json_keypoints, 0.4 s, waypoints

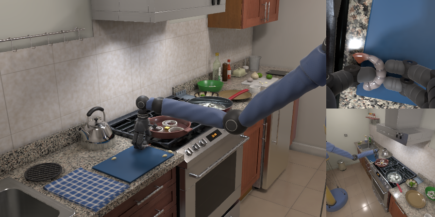R 851 -785 925, 5 -3 -100, 53 85 0, 12, tips 0 -19 158, 15 16 159, -15 16 160. Base. Camera 868 1058 1780, -7 -94 -32, -100 8 -3
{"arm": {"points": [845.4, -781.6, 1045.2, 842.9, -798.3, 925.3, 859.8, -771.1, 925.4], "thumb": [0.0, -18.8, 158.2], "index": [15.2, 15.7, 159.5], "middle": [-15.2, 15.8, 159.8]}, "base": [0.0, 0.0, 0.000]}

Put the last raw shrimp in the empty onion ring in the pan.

{"arm": {"points": [838.4, -779.6, 1087.7, 844.1, -794.1, 968.3, 855.0, -777.3, 968.4], "thumb": [0.0, -16.6, 156.8], "index": [15.2, 14.4, 158.9], "middle": [-15.2, 13.2, 158.8]}}
